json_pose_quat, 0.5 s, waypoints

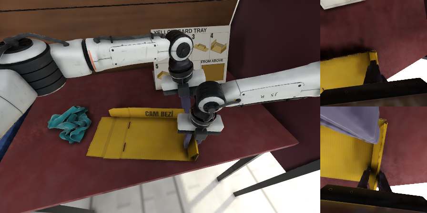R 372 -119 17, 0 0 -100, -4 -100 0, 25. L 471 -106 103, -2 -24 -97, -5 -97 24, 0. Base. Head 0 49. Camera 148 0 497, 66 0 -75, 0 -100 0
{"right": {"position": [0.372, -0.119, 0.017], "rotation": [0.002, -1.000, 0.022, 0.001], "gripper": 0.025}, "left": {"position": [0.471, -0.106, 0.103], "rotation": [0.123, 0.992, -0.027, -0.005], "gripper": 0.000}, "base": [0.000, 0.000, 0.000], "head": [-0.001, 0.850]}

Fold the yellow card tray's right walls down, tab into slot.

{"right": {"gripper": 0.009}, "left": {"position": [0.471, -0.113, 0.097]}, "head": [-0.002, 0.848]}
